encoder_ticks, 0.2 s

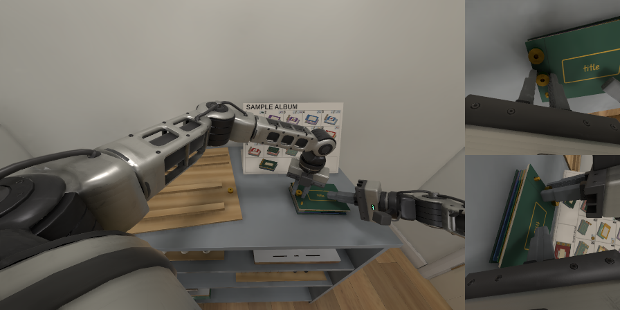R joints 90 16 -136 57 23 43 156, 573 -5 63, 10 86 -50, 6 50 87, 0. L joints 86 16 -103 66 92 -76 -119, 534 88 46, 0 1 -100, 18 -98 -1, 21. Torso joints 445. Base. Camera 108 54 482, 63 49 -60, 62 -79 0
3071,2228,502,2695,2306,2542,3826,0,3027,2235,881,2804,3092,1181,690,21,445,0,0,2048

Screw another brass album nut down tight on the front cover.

3071,2228,502,2695,2306,2542,3826,0,3025,2236,884,2803,3091,1179,371,17,445,0,0,2048
